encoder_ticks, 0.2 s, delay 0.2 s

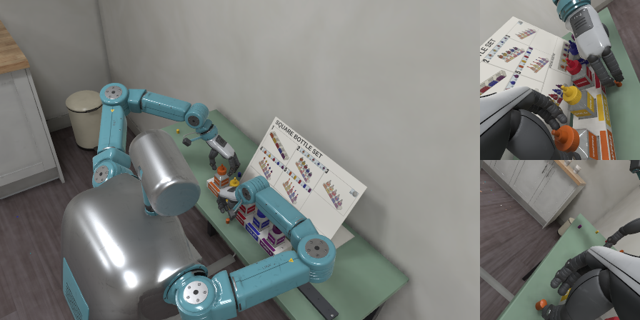R joints 111 21 -93 111 96 -50 0, 406 63 53, 0 0 -100, 0 100 0, 25, tips 15 27 124, 24 67 125, 6 66 125. L joints 143 63 -121 119 109 -50 -4, 478 206 105, 0 1 -100, -58 82 1, 44, tips 15 -17 124, 24 -76 125, 6 -76 125. Torso joints 197. Base. Camera -148 -657 1092, 47 58 -66, 81 -59 6
3306,2283,988,3312,3139,1481,2051,25,15,27,124,24,67,125,6,66,125,3670,2761,669,3408,3292,1483,1997,44,15,-17,124,24,-76,125,6,-76,125,197,0,0,2048

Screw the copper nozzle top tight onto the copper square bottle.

3304,2284,986,3312,3138,1483,2050,25,15,27,125,24,67,125,6,67,125,3670,2721,710,3548,2922,1326,2764,44,15,-17,124,24,-77,125,6,-76,125,198,0,0,2048
